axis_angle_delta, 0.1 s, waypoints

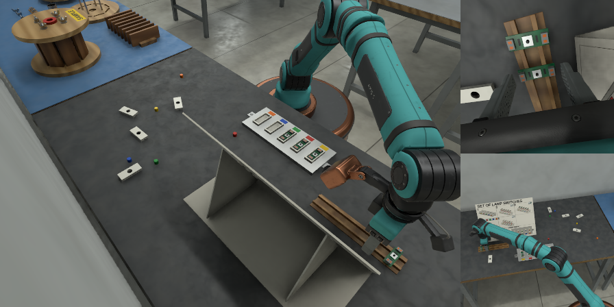R 563 801 31, 0 0 -100, 99 13 0, 62. Base. Camera 987 883 636, -35 -57 -74, -84 54 -1

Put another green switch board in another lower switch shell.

position: 0.0 0.0 -0.2
